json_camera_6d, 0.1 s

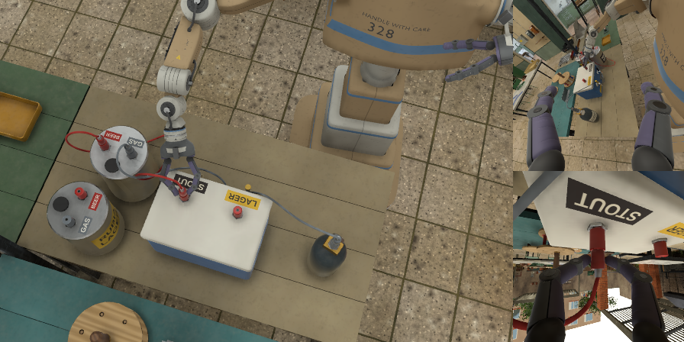R -204 54 1502, 8 95 30, 100 -9 0, 20, tips 0 -20 145, 0 17 146. L 445 -252 1244, -91 14 39, 22 -65 73, 126, tips 0 75 146, 0 -74 147. Base. Camera 1703, 2 -35 -94
{"right": {"position": [-0.204, 0.054, 1.502], "rotation": [-0.023, -0.301, 0.953, 0.996, -0.087, -0.004], "gripper": 0.020, "thumb": [0.000, -0.020, 0.145], "index": [0.000, 0.017, 0.146]}, "left": {"position": [0.445, -0.252, 1.244], "rotation": [-0.361, -0.749, -0.555, 0.216, -0.646, 0.732], "gripper": 0.126, "thumb": [0.000, 0.075, 0.146], "index": [0.000, -0.074, 0.147]}, "base": [0.000, 0.000, 0.000]}

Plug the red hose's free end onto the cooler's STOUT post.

{"right": {"position": [-0.204, 0.054, 1.502], "rotation": [-0.023, -0.301, 0.953, 0.996, -0.087, -0.004], "gripper": 0.066, "thumb": [0.000, -0.047, 0.145], "index": [0.000, 0.043, 0.146]}, "left": {"position": [0.444, -0.252, 1.244], "rotation": [-0.362, -0.749, -0.556, 0.216, -0.647, 0.731], "gripper": 0.126, "thumb": [0.000, 0.075, 0.146], "index": [0.000, -0.074, 0.147]}, "base": [0.000, 0.000, 0.000]}
